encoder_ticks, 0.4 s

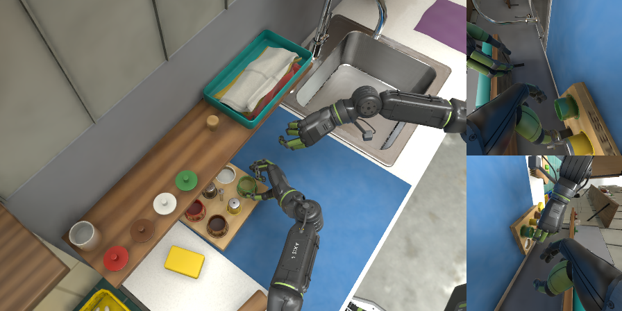R joints 84 57 -82 86 113 -39 -93, 632 -244 175, 75 3 -66, -4 100 0, 43, tips 15 18 125, 24 75 125, 6 76 125, -10 40 66, -21 39 60. L joints 82 4 -99 77 16 -54 21, 643 -86 102, 77 32 -55, -42 91 -6, 67, tips 15 -6 124, 24 -87 126, 6 -88 126, -10 -41 66, -21 -39 59. Torso joints 476. Base. Camera 427 283 1038, 29 -38 -88, -79 -61 0
3008,2695,1110,3023,3329,1609,988,43,15,18,125,24,75,125,6,76,125,-10,40,66,-21,39,60,2984,2096,923,2925,2231,1431,2284,67,15,-6,124,24,-87,126,6,-88,126,-10,-41,66,-21,-39,59,476,0,0,2048

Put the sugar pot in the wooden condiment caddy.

3009,2695,1110,3025,3327,1609,990,43,15,18,125,24,75,125,6,76,125,-10,40,65,-21,39,60,3017,2144,941,3008,2262,1393,2267,67,15,-5,124,24,-87,126,6,-88,126,-10,-41,65,-22,-39,59,476,0,0,2048
